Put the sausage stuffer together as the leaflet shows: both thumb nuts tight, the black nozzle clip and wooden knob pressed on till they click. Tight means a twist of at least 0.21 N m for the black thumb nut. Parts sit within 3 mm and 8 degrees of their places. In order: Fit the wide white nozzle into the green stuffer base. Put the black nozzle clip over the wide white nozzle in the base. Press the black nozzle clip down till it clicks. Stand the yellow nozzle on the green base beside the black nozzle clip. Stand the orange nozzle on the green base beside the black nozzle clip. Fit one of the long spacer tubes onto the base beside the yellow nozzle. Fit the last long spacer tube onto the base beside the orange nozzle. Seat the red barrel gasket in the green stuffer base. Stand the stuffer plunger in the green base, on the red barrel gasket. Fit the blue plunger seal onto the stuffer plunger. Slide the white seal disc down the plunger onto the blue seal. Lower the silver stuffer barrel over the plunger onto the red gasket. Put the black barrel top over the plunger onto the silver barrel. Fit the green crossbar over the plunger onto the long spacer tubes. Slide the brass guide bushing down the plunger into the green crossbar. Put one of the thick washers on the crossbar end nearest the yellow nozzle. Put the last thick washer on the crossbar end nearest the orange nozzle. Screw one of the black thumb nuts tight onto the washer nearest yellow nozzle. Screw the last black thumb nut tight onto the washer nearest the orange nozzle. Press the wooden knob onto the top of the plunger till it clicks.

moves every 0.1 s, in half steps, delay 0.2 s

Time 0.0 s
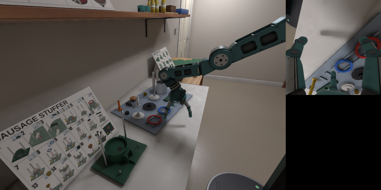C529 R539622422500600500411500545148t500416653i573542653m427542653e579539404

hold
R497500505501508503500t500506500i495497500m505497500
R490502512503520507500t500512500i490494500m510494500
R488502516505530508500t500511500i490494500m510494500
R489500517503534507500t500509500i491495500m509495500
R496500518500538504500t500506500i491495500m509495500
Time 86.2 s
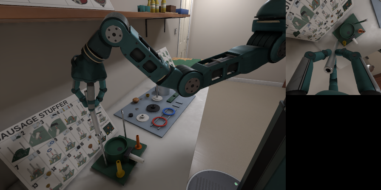C529 R451556345481598500597519483012t500486652i512507652m487508652e527544358

R500546500i487495493m514491492
R500572500i487495493m514491492
R500588500t499508496i487495493m514491492
R502596501t499508496i487495493m514491492
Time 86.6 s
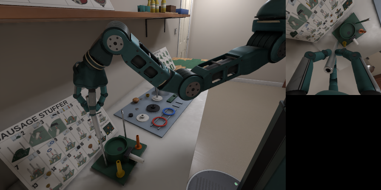C529 R450565345481598500597518483012t500486652i512507652m487508652e529550358

R502596501t499508496i487495493m514491492
R500598500t499508496i487495493m514491492
R500596500t499508496i487495493m514491492
R502590501t499508496i487495493m514491492
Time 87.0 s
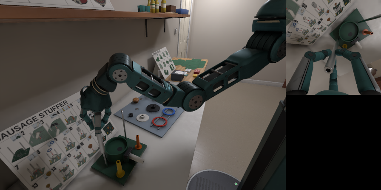C529 R450585345481598500597518483012t500486652i512507652m487508652e534563360

R502578501t499508496i487495493m514491492
R500558500t499508496i487496493m514491492
R500538500500500500500t499508496i487496493m514491492
R502522501t499508496i487496493m514491492
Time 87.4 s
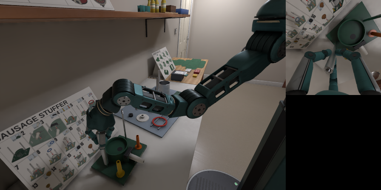C529 R451602345482598500597518483012t500486652i512507652m487508652e538570361

R502512501t499508496i487496493m514491491
R500504500t499508496i487496494m514491492
Rt499508496i488496494m514491492
Rt499508496i488496494m514491492
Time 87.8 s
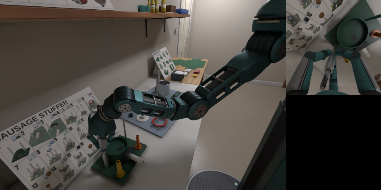C529 R451605345482598500597518483012t500486652i512507652m487508652e539571361

Rt499508496i487496493m514491491
R500500500t499506497i490497495m511493494
Rt500502499i497499498m504498498
Rt500499500i501500500m499500500
Rt500499500i501501500m499501500
Rt500498500i501501500m499501500
Rt500498500i502501500m498501500
Rt500494500i506503500m495503500
Rt500493500i507504500m494503500
hold
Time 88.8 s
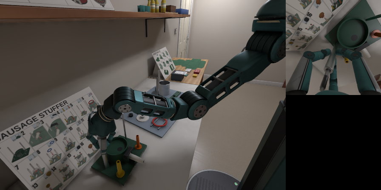C529 R451605345482598500597518483018t500483652i514508652m484509653e538571361

hold
R500496500
R500476500t500499501
R500452500
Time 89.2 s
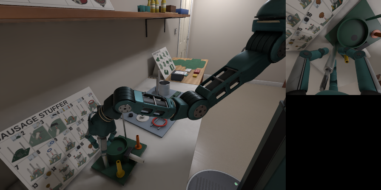C529 R451605345482598500597518483031t500476652i521512652m479512653e538571361

R500432500
R502424501
R502420504500502500500
R505420510500504500500
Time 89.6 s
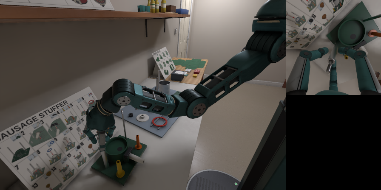C529 R451595345481598500597518483032t500475653i521512652m479512653e536566360

R512418534501510498500
R522420559501514498500
R532432581500516500500
R536442593500516500500
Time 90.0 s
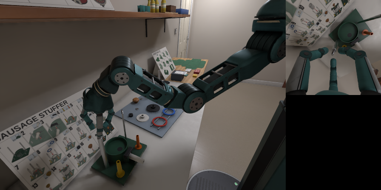C529 R452578349481598501596518479032t500475653i521512652m479512653e532561361

R537454599501516498500
R539462600503516499500
R539470603503518499500
R541476604501518498500
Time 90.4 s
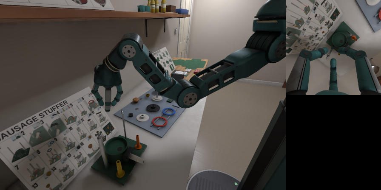C529 R460566369481598504593519468032t500475653i521512652m479512653e531562370

R542482606501518498500
R542488606501518498500
R540492605501518498500
R540494605501518498500
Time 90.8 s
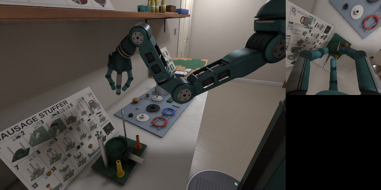C529 R468561390481598507588520456032t500475653i521512652m479512653e531564382

R542498606500520500500
R542502606499522502500
R542506606499522502500
R540508605499522502500
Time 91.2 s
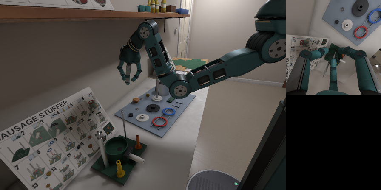C529 R477561412482598509581520445032t500475653i521512652m479512653e533566395

R540510605501520503500
R538512604501520503500
R538514604502520501500
R540516605500520500500
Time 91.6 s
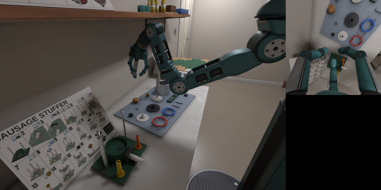C529 R485562435482598511571521433032t500475653i521512652m479512653e538568408

R541518604502518501500
R541518604502518501500
R541518604503516499500
R541520604503516499500
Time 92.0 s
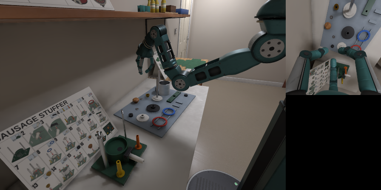C529 R494566456483598513561521424032t500475653i521512652m479512653e545570420

R541522604503516499500
R539520603503518499500
R539520603503516499500
R541520604503516499500
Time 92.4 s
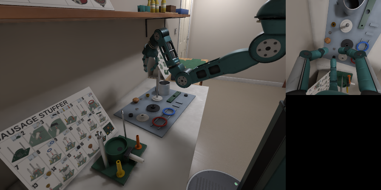C529 R502570478486598516552521417032t500475653i521512652m479512653e552569430

R542520602503514499500
R542518602504514500500
R544520603506514499500
R542520602504514498500
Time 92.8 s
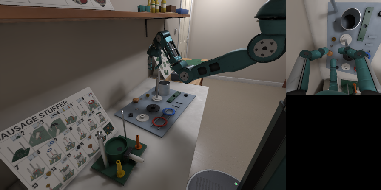C529 R511574500488598519543522412032t500475653i521512652m479512653e558566439

R541520604504516498500
R541522601503516499500
R537526592503516499500
R529530577503514502500
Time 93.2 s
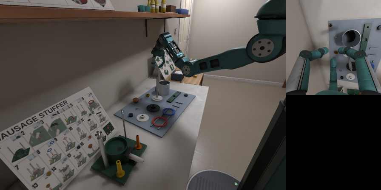C529 R520579521492597521534523409032t500475653i521512652m479512653e563559447

R517532548503510502500
R506530520502506501500
R500522504503504499500
R498514499
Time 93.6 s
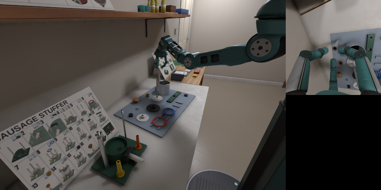C529 R525585535494597522526523406032t500475653i521512652m479512653e566553452

hold
R500502500
hold
hold
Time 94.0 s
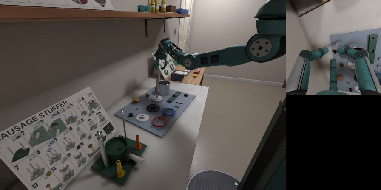C529 R525588535494597523524524406032t500475653i521512652m479512653e566555451

R500524500t500502500i499500501m501499500
R500548500t500504498i497498499m505497498
R501566498t500501500i499500501m501499500
R500566500
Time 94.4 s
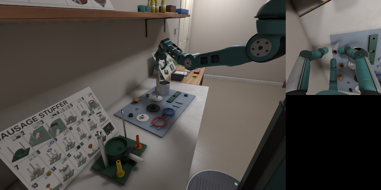C529 R525591535494597523524524406031t500476653i521512652m479512653e566557450

R500556500i501500501
R500540500
R500524500
R500516500
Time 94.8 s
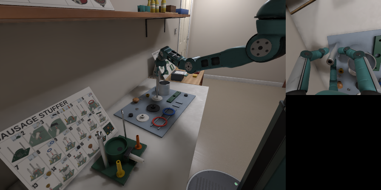C529 R525603535494597523524524406029t500477653i520512653m481511652e567560449

R500508500
hold
hold
hold
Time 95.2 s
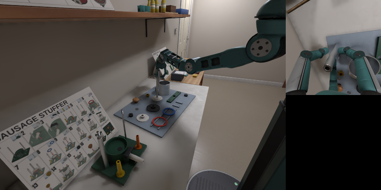C529 R525607535494597523524524406029t500477653i520512653m481511652e567560449

Rt500506500i495497500m504498500
hold
Rt500506500i494497500m504497500
Rt500506500i494497500m505497500
Rt500506500i494497500
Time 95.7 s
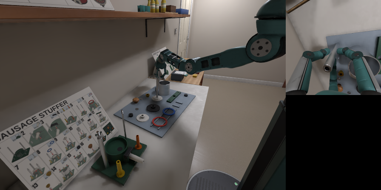C529 R525606535494597523524524406020t500482653i516509653m484509653e567560449

Rt500506500i494497500m505497500
Rt500503498i495497497m504497498
Rt500507495i490494493m510494494
Rt500511493i485491490m515492491
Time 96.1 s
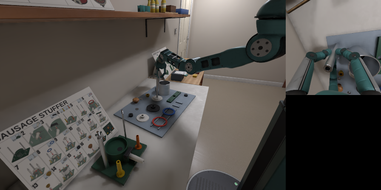C529 R525606535494597524524524406014t500485654i513507654m486508654e567560449

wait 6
R500498500
hold
hold
R500494500
R500482500e501486498
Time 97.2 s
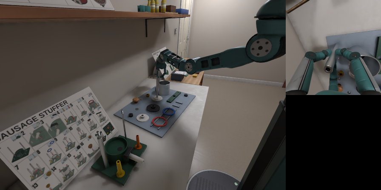C529 R525606535494597523524524406012t500486652i512507653m487508652e567560449

R500468500e501470498
R500454500e500458500
R501450498e500458500
R500448500e500458500
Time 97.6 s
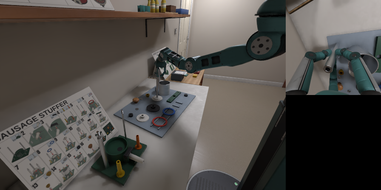C529 R525602535494597523524524406012t500486652i512507653m487508652e567555449

R500458500e501462498
R498464499e501464498
R498464499e501464498
R500464500e501464498
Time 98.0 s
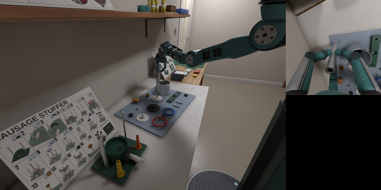C529 R525592535494597523524524406012t500486652i512507653m487508652e567547449

R500462500e503464499
R501464498e503464499
R500470500e501462498
R500484500e503472499
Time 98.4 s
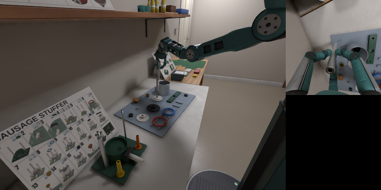C529 R525585535494597524524524406012t500486652i512507653m487508652e567539449

Re503488499
hold
R500498500
hold
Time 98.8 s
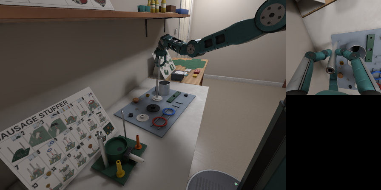C529 R525582535494597523525524406012t500486652i512507653m487508652e567536449

hold
R493494484500498500500
R486490463500494500500t500509496i485492491m514493492
R476488433500490500500
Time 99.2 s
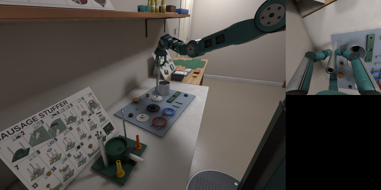C529 R525581535494597523525524406012t500486652i512507653m487508652e567537448

R468482412500488500500
R465478398500488500500
R463478394498488499500
R461478393498486499500
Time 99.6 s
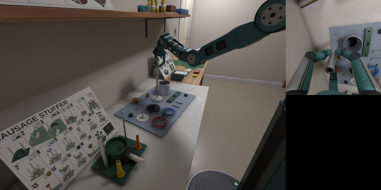C529 R519578518492597524532525409012t500486652i512507653m487508652e566550439

R462478396498486499500
R462478396498486499500
R462476396497486498500
R460476395497486498500
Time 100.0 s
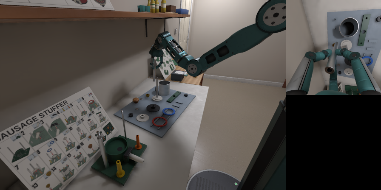C529 R511574496490597523541525412012t500486652i512507653m487508652e563558428

R461476393498486499500
R463476394498486499500
R462476396498486499500
R462474396498486499500
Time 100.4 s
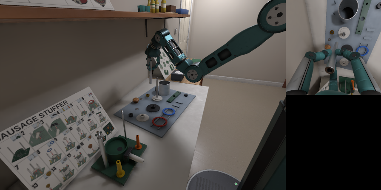C529 R503569474488597521549524416012t500486652i512507653m487508652e559561418

R462474396498484499500i485492491m514493491
R462474396498484499500
R462474396498486499500
R462472396498486499500
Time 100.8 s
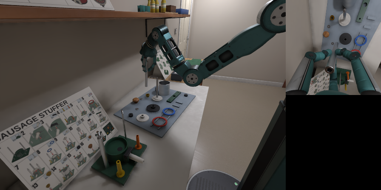C529 R496564453486597519558524422012t500486652i512507653m487508652e553561409

R463472397498486499500
R463474397498486499500
R463474397497486501500i485492491m514493492
R463474397497486501500
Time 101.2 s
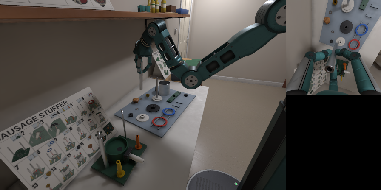C529 R488558431485597517566523428012t500486652i512507653m487508652e547558398

R463474397498486499500
R462474396498486499500
R462474396498486499500
R463476397500486500500
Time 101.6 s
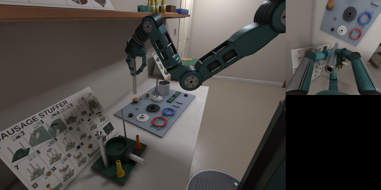C529 R480553409484598515573522435012t500486652i512507653m487508652e541554387

R463478397500486500500i485492491m514493493
R465484402497488501500
R468492409497488501500
R476502433500490500500i485492491m514493492
